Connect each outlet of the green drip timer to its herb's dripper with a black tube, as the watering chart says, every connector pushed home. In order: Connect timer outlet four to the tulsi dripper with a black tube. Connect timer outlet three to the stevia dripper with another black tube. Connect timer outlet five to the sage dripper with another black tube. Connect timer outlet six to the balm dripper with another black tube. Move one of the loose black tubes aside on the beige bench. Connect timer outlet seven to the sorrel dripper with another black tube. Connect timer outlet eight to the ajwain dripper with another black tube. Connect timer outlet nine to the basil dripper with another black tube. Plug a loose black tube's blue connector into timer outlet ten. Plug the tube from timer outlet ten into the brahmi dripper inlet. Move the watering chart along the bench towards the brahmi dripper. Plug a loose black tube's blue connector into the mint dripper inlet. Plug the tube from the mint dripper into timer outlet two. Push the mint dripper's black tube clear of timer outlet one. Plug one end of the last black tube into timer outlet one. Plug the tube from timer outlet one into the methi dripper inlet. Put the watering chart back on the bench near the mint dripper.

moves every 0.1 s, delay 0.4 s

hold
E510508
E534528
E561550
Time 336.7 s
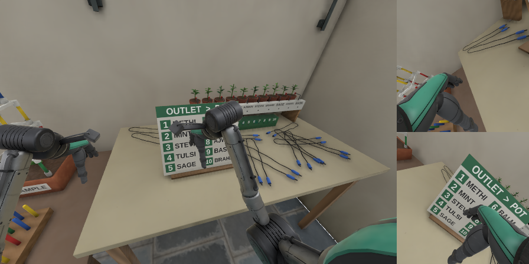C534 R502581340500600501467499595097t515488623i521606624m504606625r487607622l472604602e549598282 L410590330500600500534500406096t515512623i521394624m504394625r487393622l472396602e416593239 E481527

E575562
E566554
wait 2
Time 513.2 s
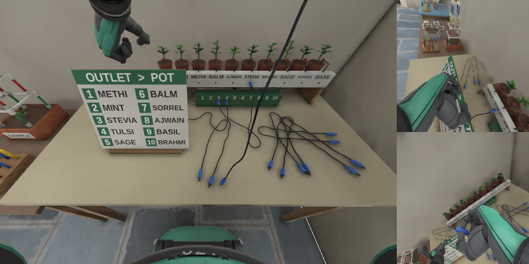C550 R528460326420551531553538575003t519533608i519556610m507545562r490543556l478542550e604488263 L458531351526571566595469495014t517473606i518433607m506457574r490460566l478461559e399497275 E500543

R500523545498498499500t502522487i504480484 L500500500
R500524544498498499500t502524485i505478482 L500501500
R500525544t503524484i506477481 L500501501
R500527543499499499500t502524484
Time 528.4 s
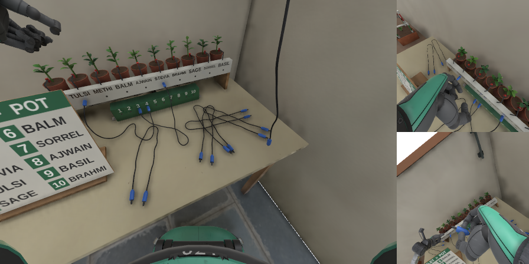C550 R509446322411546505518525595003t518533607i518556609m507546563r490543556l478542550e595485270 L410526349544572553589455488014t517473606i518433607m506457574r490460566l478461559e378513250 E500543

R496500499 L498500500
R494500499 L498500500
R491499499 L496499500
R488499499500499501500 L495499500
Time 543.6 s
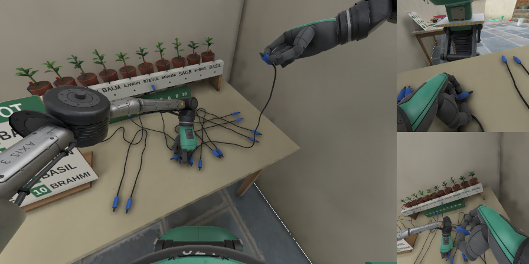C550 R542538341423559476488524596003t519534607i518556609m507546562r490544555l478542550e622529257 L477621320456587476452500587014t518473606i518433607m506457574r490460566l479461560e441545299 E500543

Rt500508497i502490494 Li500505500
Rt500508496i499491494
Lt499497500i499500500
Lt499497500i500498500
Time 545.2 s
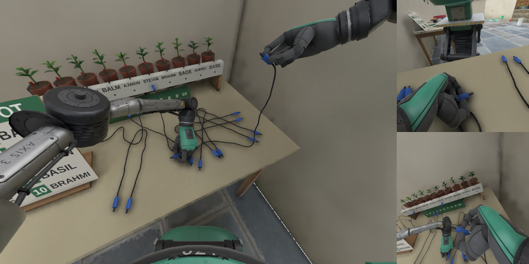C550 R542538341423559476488524596003t518533607i519556609m507546563r490544555l478542551e622529257 L477622320457587476452500587001t518465605i519441606m506456572r490460564l479460558e441545299 E500543

Lm500500497l500500498
Lt501489494i501511494m500500497r500499497l500500498
hold
L500500500m500499497r500499498l500499498
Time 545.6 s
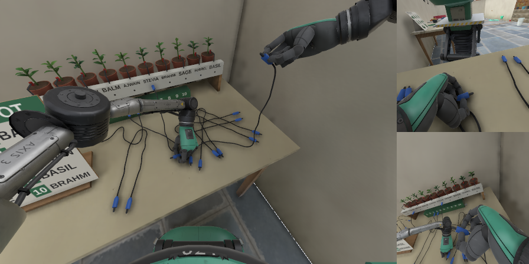C550 R542538341423559476488524596003t518533607i519556609m507546563r490544555l478542551e622529257 L477622320456587476452500588000t518464605i519441607m506456568r490460561l479460555e441545299 E500543

L500500500
L500498500
L500496500i502511495r500499499l500499498
L500491500t500491496i501508496
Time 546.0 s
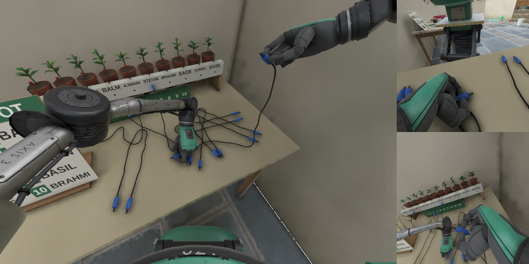C550 R542538341423559476488524596003t518533607i519556609m507546563r490544555l478542551e622529257 L477622320456587476452500587000t518464605i518441607m507456565r490459558l479459553e441545299 E500543

R500499500 L500485500t500495498i501505498m500499499
R502495501499501499500 L498478500501501500500r499499499
R504491502499502498500t502508497 L496474501503503500500
R506485504498503497500 L494467503505507501500
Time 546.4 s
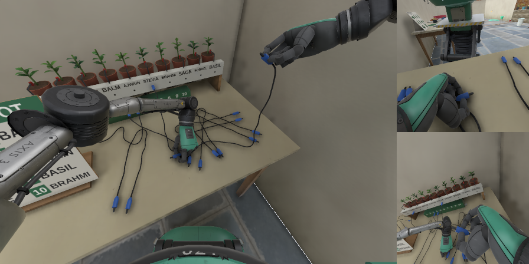C550 R542538341423559476488524596003t518533607i519556609m507546563r490544555l478542551e622529257 L477621320456587476451500587001t518464606i518441607m507455563r490458557l478458551e441545299 E500543

R508480506497504496500 L493461504506511502500
R509477508495505496500 L491462506507514502500r500499500e493468500
R509477508495506495500 L490468508507516502500t500493497i501507497e495472499
R508479509495507495500 L490474509507517502500e496476498
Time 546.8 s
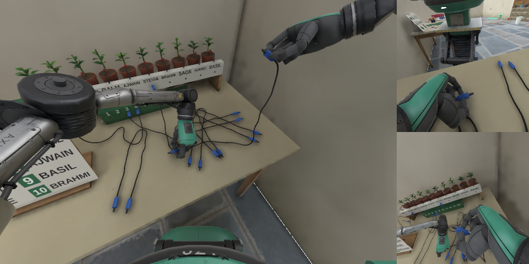C550 R544536342424560477490525596003t519533607i519556609m507546563r490544555l478542551e622528258 L476611320455587480454497589002t518464606i518441607m506454562r490458556l478458550e437539300 E500543

R507481509494507495500t501508496 L490478510507517501500t500494497i501506497e496480498
R507481509494507496500 L490481511507517501500t501495498i501505498e496481497
R507482509494507496500 L490484511506517501500
R507483509494506496500 L490486511506517501500
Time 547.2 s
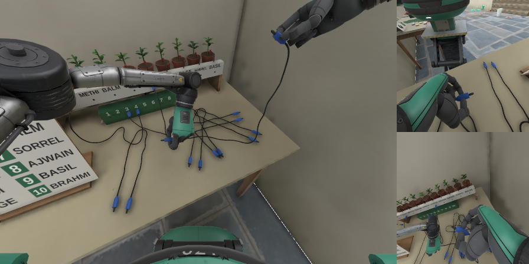C550 R547527345426564479500532595003t519533608i519556609m507546563r490544555l478542551e620525262 L472596324451587499474486596002t518465606i518441607m506454562r490457556l478458550e433527300 E500543

R507483509493506496500 L491487511506517500500
R506482510493507496500 L491487512506517500500
R506482511494507496500 L491486513506517500500
R506482512494507497500t501510495i501490494 L490484514506517500500
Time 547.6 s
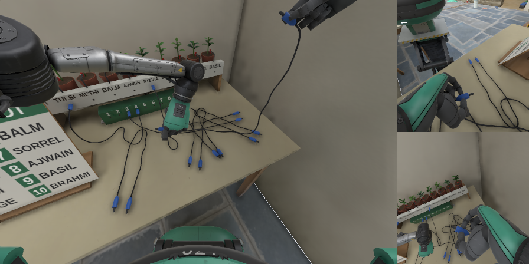C550 R551519349428566481512540591003t519533607i519556609m507546563r490544555l478542551e616520268 L468589329452586520499477597002t518465606i518441608m506454562r490457556l478458550e431519299 E500543

R506481513493507497500t501508496i501492495 L491482515505518500500
R506479514493507498500 L492476517504517500500
R506477516494506498500t501510495i502491494 L492470518504516500500
R505481514496505498500t501508496i501492495 L494472515503512501500
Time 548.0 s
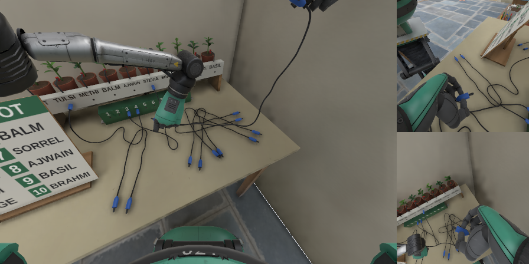C550 R554512354429568481523547585003t519533607i519556609m507546563r490544555l478542551e610514274 L464583335460583539523468592002t518465606i518441608m506454562r490457556l478458550e428513297 E500543

R502487509498503499500t501510495i501490494 L497479510501507501500
R502494505 L500488505
Rt501508496i501492495 L501494501
Ri500492495 L501499499501500501500
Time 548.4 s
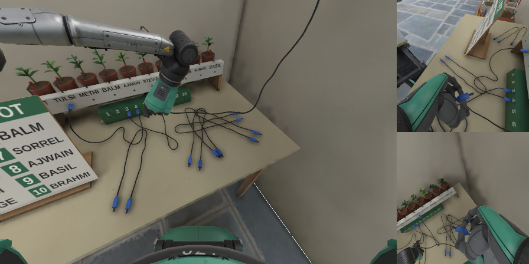C550 R557503360430568481532554577003t519533607i520556609m507546563r490544555l478542551e600506280 L461572343471580552544462582002t518465606i518441608m506454562r490457556l478458550e423507294 E500543

hold
L500500500500500500500
hold
hold
